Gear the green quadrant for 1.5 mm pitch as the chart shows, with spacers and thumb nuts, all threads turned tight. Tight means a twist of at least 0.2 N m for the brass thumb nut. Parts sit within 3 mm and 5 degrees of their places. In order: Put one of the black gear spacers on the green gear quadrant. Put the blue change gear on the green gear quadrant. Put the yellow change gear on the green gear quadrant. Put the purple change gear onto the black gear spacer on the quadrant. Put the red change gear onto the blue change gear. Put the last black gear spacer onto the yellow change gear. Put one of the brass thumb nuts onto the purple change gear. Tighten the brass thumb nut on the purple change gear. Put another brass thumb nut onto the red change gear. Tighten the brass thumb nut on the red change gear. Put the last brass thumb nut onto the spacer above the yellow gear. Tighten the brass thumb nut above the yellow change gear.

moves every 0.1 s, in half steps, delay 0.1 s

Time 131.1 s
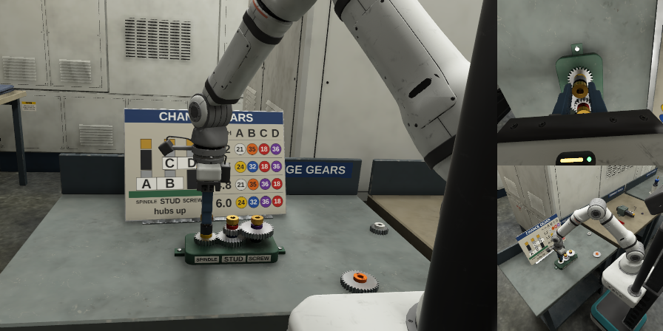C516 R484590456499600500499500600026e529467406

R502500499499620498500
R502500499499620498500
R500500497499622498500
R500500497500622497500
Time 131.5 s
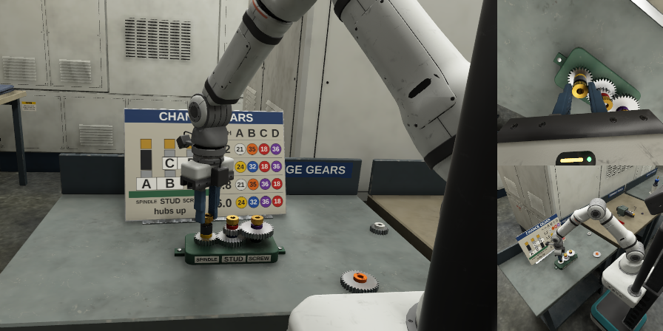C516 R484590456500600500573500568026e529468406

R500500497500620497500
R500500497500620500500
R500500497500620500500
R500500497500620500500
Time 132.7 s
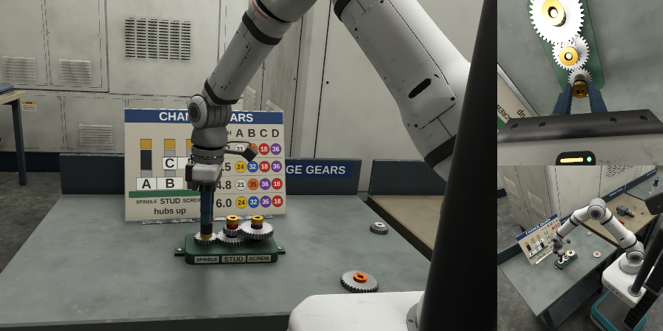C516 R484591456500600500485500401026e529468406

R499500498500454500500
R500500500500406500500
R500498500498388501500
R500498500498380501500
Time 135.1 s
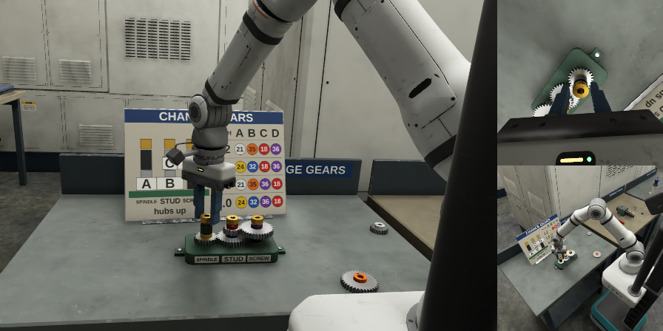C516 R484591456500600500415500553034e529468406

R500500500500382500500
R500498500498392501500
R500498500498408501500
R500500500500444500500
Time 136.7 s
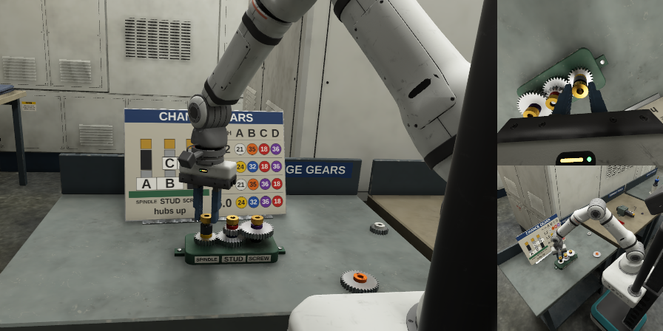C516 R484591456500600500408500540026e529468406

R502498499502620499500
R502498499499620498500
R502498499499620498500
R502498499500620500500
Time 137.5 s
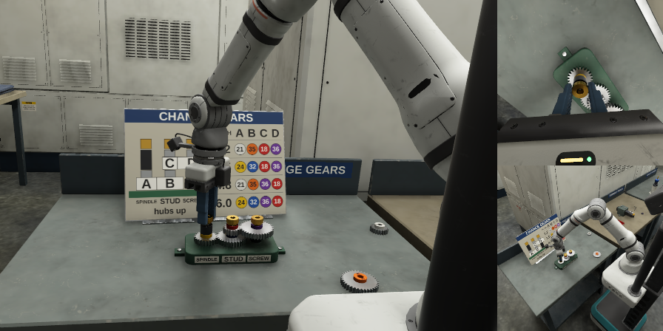C516 R484591456500600500549500587026e529468406

R502498499500620500500
R502500499500620500500
R502500499502620499500
R502500499500620497500
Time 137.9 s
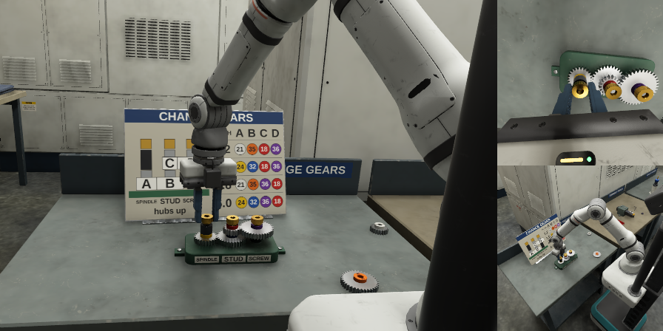C516 R484591456500600500597500523026e529468406

R502500499499620498500
R502500499500620500500
R502500499502620499500
R502500499500620497500
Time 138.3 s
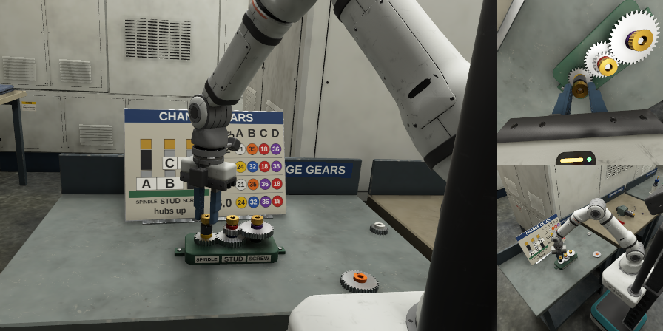C516 R484591456500600500582500443026e529468406

R502500499499622498500
R502500499500622500500
R502500499500614500500
R502500499499602498500
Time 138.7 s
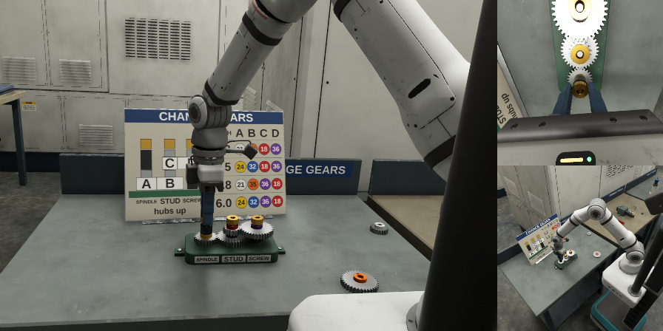C516 R484591456500600500512500401026e529468406

R502500499499556498510
R502498499500486500508
R500498500500426500500
R498498501500396500500
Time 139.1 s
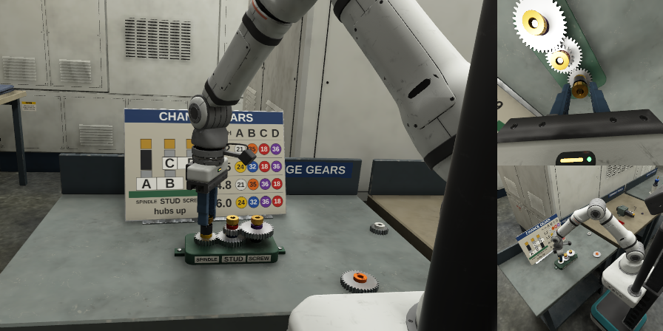C516 R484591456500600500475500403035e529468406

R497500500500384500500
R499500498498380501500
R502500499498380501500
R500500500498380501500
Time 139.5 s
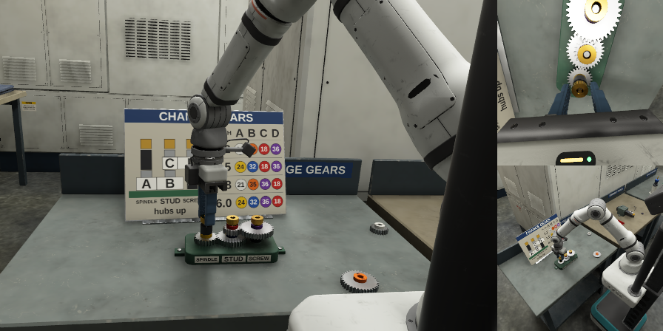C516 R484591456500600500549500413034e529468406

R500500500500380500500
R500500500500380500500
R502500499500380500500
R500500500498380501500
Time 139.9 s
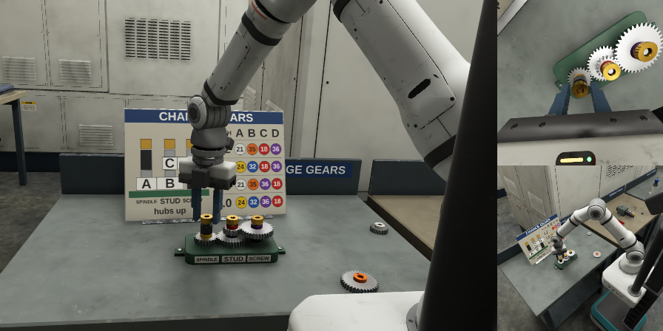C516 R484591456500600500599500488034e528468406

R500498500498380501500
R500498500498380501500
R500500500500380500500
R500500500500380500500
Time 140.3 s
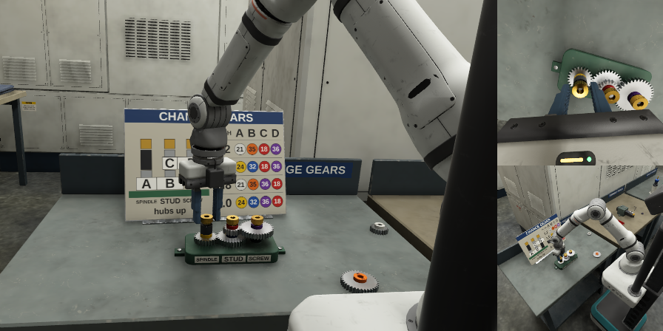C516 R484591456500600500582500557034e529468406

R500500500498380501500
R500500500498380501500
R500500500500380503500
R500500500501380502500
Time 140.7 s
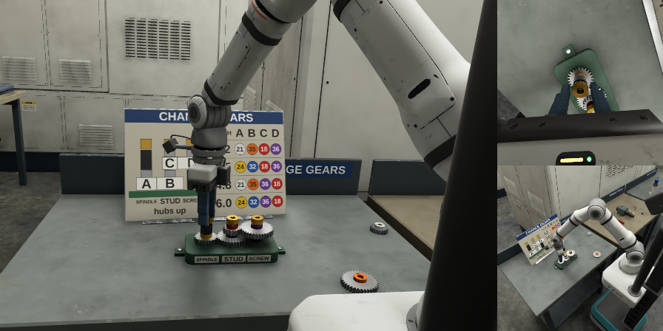C516 R484591456500600500513500599034e529468406

R502498499500380500500
R502498499500380500500
R500500500498380501500
R500500500498380501500
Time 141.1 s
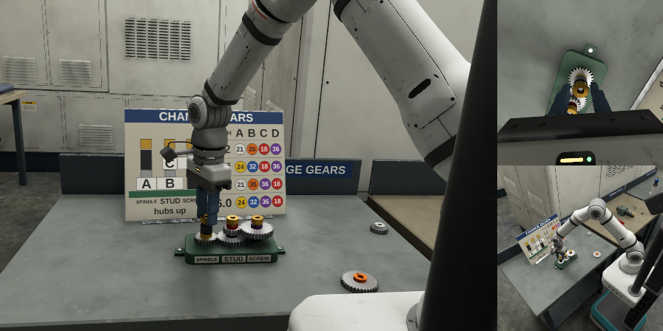C516 R484591456500600500435500576034e529468406

R500500500500380500500
R500500500501378502500
R500500500500386503500
R500498500498398501500
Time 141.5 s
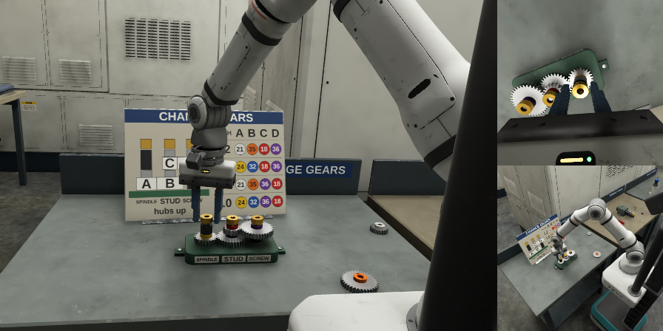C516 R484591456500600500400500503034e529468406

R500498500500424500500
R499500498500460500500
hold
R500500500
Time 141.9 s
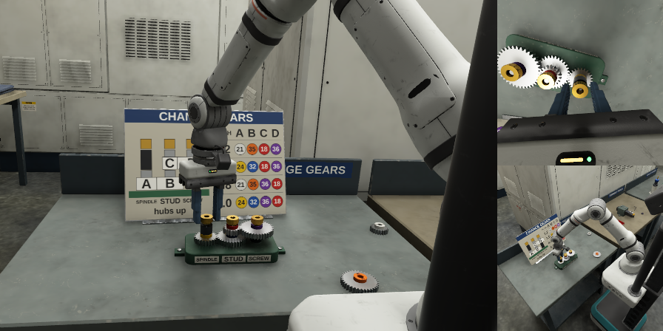C516 R484591456500600500413500451034e529468406

hold
R500500500500506500483
R500500500500536500500
R500500500502570499500
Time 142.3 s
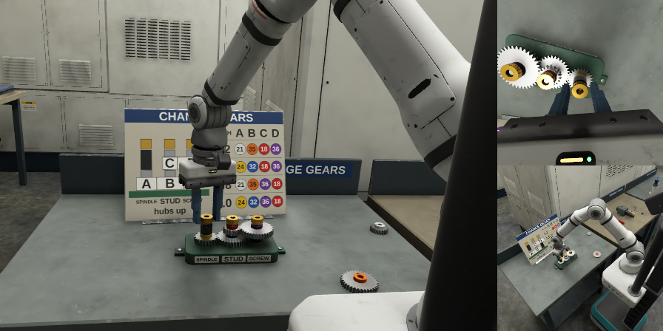C516 R484591456500600500411500454032e529468406

R500500500502598499500
R500500500502612499500
R500500500500618500500
R500500500500620500500
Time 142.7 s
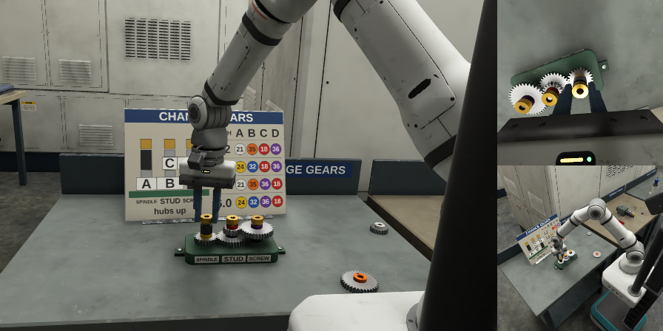C516 R484591456500600500402500520026e529468406

R500500500500620500500
R502500499499620498500
R502498499500620497500
R502498499500620497500
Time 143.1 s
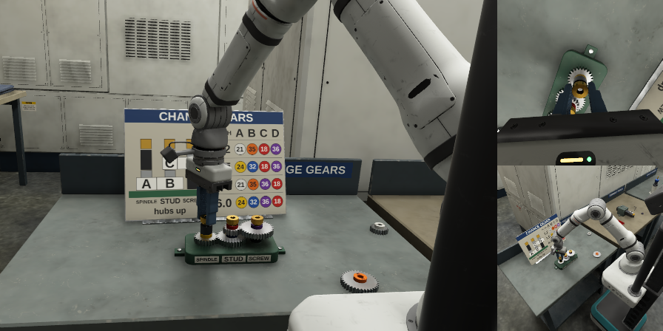C516 R484591456500600500449500586026e529468406

R502498499499620498500
R502498499500620500500
R502498499502620499500
R502498499500620500500
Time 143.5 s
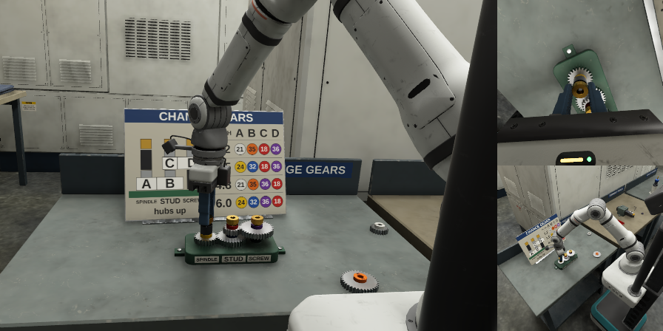C516 R484591456500600500529500596026e529468406

R502498499499622498500
R502498499499622498500
R502498499500620497500
R502498499502620499500
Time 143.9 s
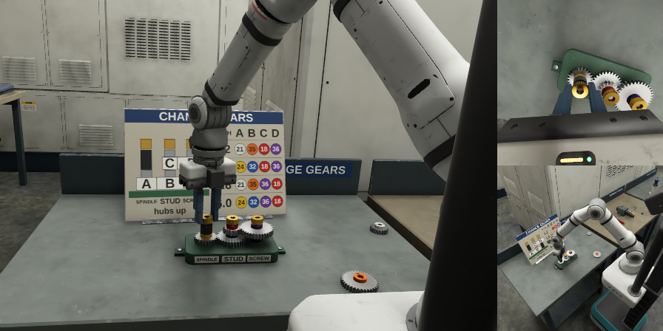C516 R484591456500600500595500532026e529468406

R500498497502620499500
R500500497499620498500
R500500497499620498500
R500500497499620498500
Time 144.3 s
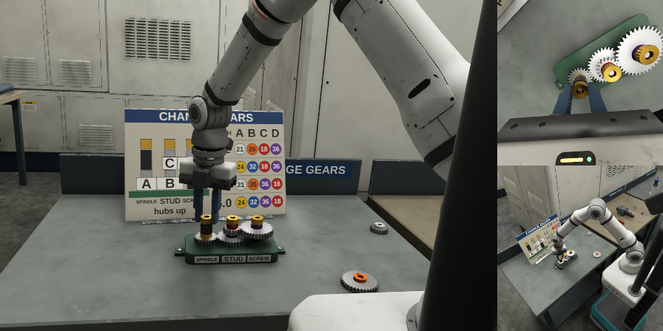C516 R484591456500600500592500461026e529468406

R500500497500620497500
R500500497500620497500
R499500498499620498500
R499500498500618500500
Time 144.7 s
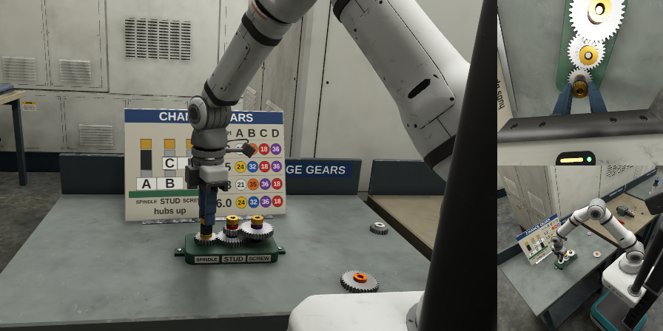C516 R484591456500600500533500406026e528468406

R499500498500610500500
R499498498500588500510
R499498498500522500508
R500498500500454500500
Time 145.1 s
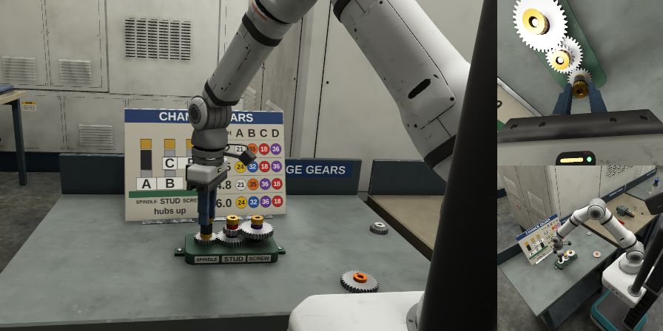C516 R484591456500600500467500406026e529468406

R500500500500406500500
R500500500500388500500
R500500500498382501500
R500498500498380501500
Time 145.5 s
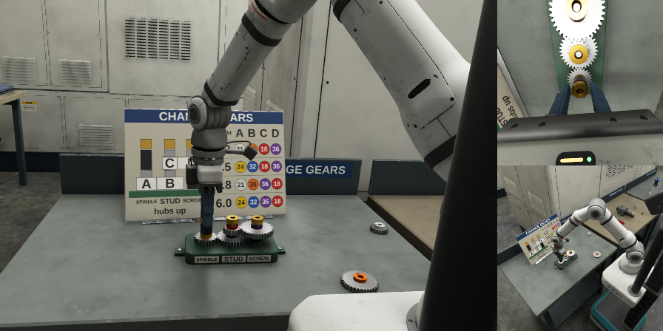C516 R484591456500600500530500405033e528468406

R500500500498380501500
R500500500500380500500
R502500499500380500500
R502500499500380500500
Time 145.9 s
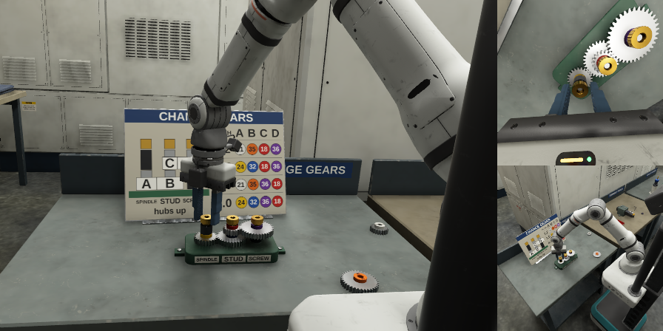C516 R484591456500600500591500458033e528468406

R500500500498380501500
R500500500498380501500
R500500500498380501500
R500498500500380500500
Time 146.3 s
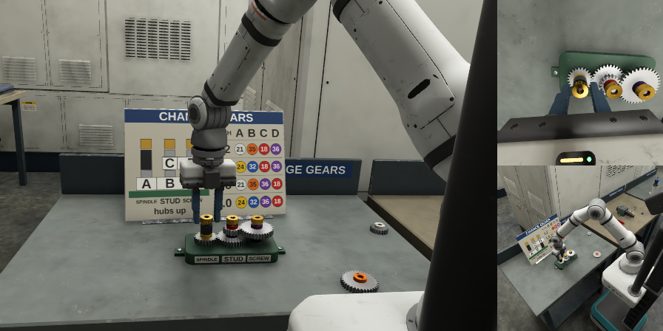C516 R484591456500600500592500539033e528468406

R500498500501380502500
R500500500498378501500
R502500499498380501500
R500500500500380500500
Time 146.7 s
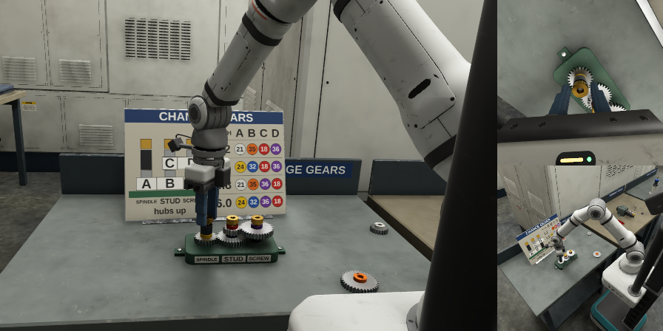C516 R484591456500600500533500595034e529468406

R500500500501380502500
R500500500500380500500
R500500500498380501500
R500498500498380501500
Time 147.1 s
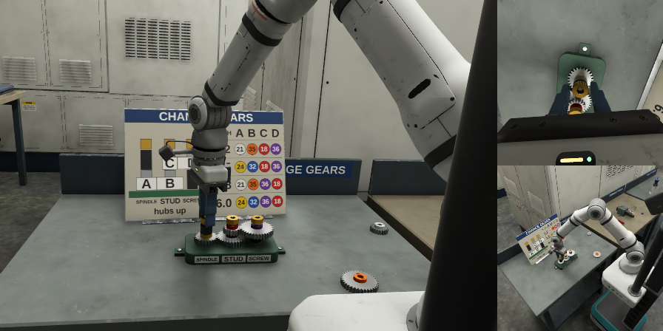C516 R484591456500600500452500588033e529468406

R500498500500380500500
R500498500501380502500
R499500498500380500500
R500500500498382501500
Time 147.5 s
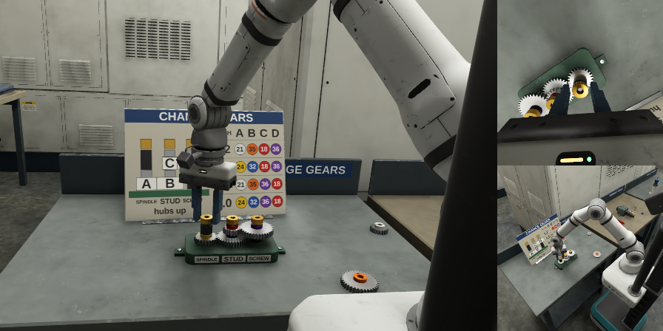C516 R484591456500600500403500524033e528468406

R500500500498390501500
R500500500498408501500
R502500499500444500500
R500500500500476500500
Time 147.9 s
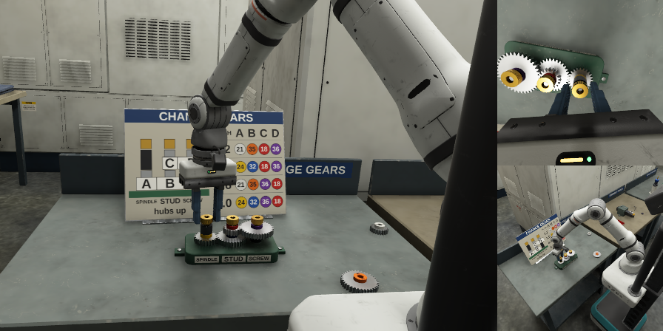C516 R484591456500600500411500455033e528468406

hold
hold
hold
R502500499500536500483
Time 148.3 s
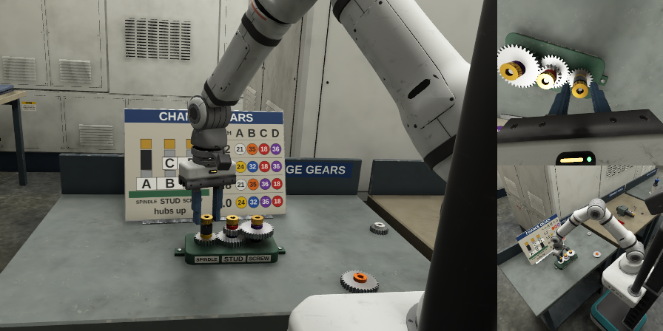C516 R484591456500600500413500451033e528468406

R502500499502572499500
R500500500502600499500
R500498500502612499500
R500498500500620500500
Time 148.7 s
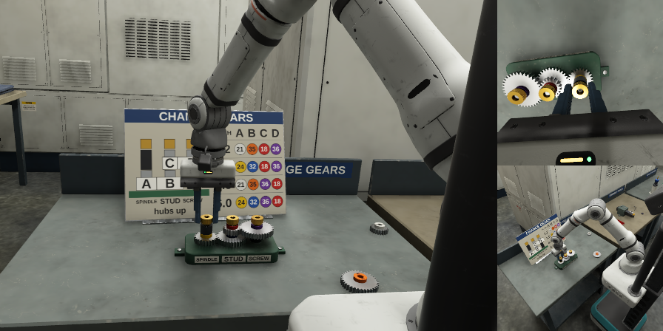C516 R484591456500600500400500510026e528468406

R500498500502620499500
R500498500502620499500
R501498502502620499500
R502498499500620500500
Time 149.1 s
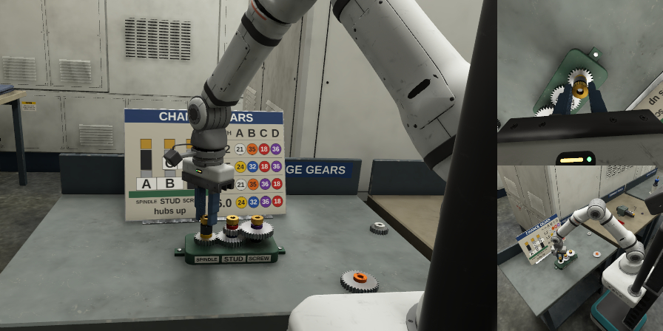C516 R484591456500600500432500574026e528468406

R502498499500620500500
R502498499499620498500
R502498499499622498500
R502498499499622498500
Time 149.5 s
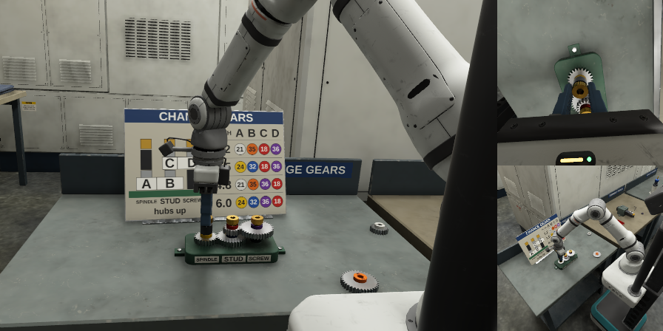C516 R484591456500600500509500600026e528468406

R502498499500620500500
R502498499500620497500
R502498499500620497500
R500498497500620500500
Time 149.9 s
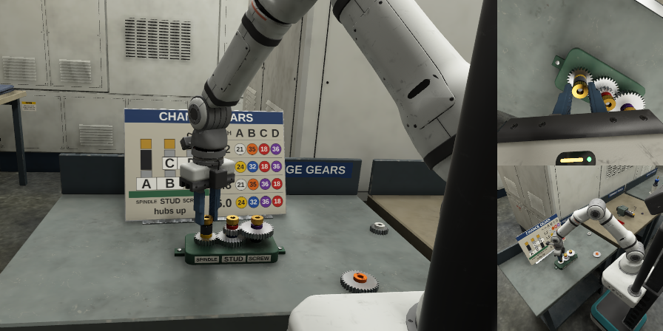C516 R484591456500600500580500560026e528468406

R500500497500620500500
R500500497500620500500
R500500497500620500500
R500500497500620500500
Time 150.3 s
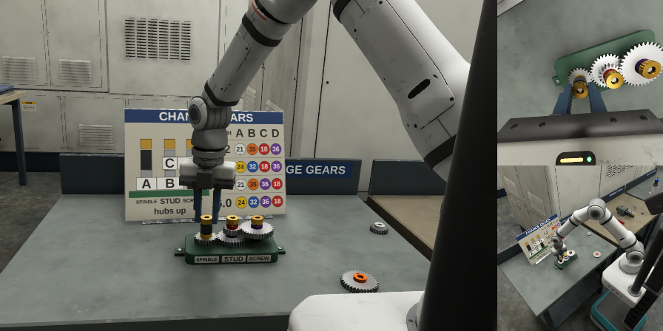C516 R484592456500600500598500481025e528468406

R500500497500620497500
R500500497500622497500
R500500497500622500500
R499500498500620500500
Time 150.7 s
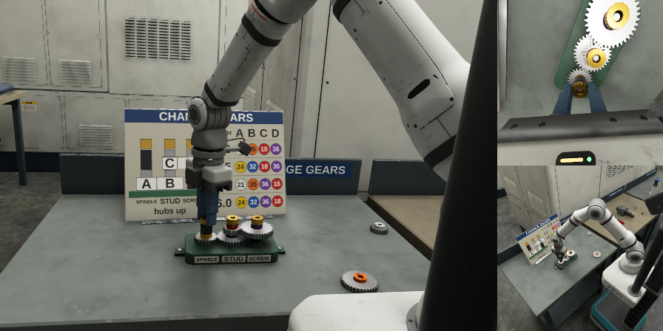C516 R484592456500600500552500414026e528468406

R499500498500618500500
R499500498500608500500
R499500498500588500510
R499500498500528500508
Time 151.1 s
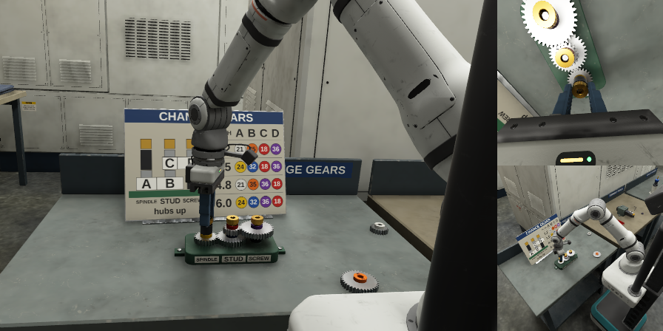C516 R484592456500600500477500403025e528468406

R499498498500466500500
R500498500500416500500
R500500500500392500500
R500500500500382500500
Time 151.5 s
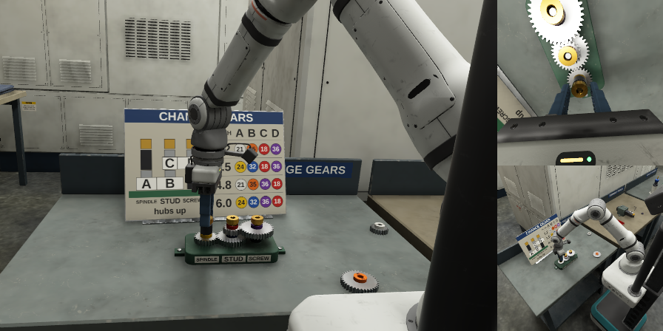C516 R484591456500600500504500400033e528468406

R500500500498380501500
R500498500498380501500
R500500500500380500500
R500500500500380500500
